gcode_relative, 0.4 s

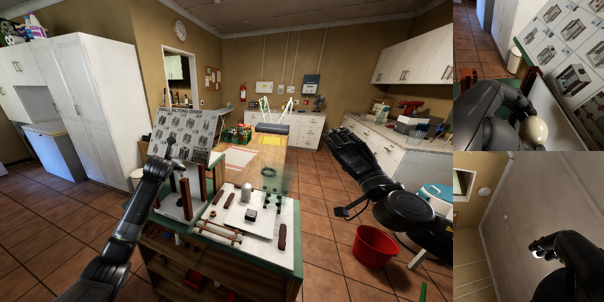R 609 -242 408, 98 -16 -7, 16 67 72, 96, tips 15 -12 123, 21 106 124, 4 106 125, -13 107 122, -28 104 102. L 627 360 250, 75 -27 -61, -30 -95 6, 35, tips 15 -20 124, 24 -70 125, 6 -71 125, -10 -42 56, -22 -42 51. Base. Head 12 24. Camera 84 20 605, 89 19 -41, 21 -98 0

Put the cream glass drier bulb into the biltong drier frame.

T2 G91 G1 X0.9 Y17.9 Z-87.7 A3.0 B0.8 C-6.3 S20.3
